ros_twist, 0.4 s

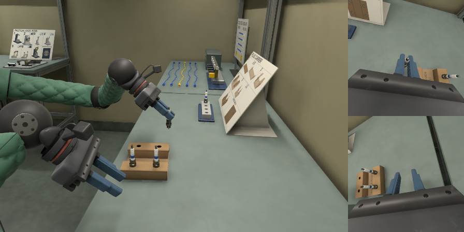R 869 -177 98, 68 24 -69, 14 -97 -20, 30. L 923 171 118, 76 1 -65, 0 -100 0, 9. Base. Camera 1050 -592 430, -14 92 -38, 99 15 2

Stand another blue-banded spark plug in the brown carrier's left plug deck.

right_twist: {linear: {x: 0.000, y: -0.002, z: 0.000}, angular: {x: 0.00, y: 0.00, z: 0.00}}
right_gripper: {position: 0.030}
left_twist: {linear: {x: -0.042, y: -0.136, z: -0.061}, angular: {x: -0.01, y: 0.01, z: -0.10}}
left_gripper: {position: 0.000}
cmd_vel: {linear: {x: 0.000, y: 0.000}, angular: {z: 0.002}}
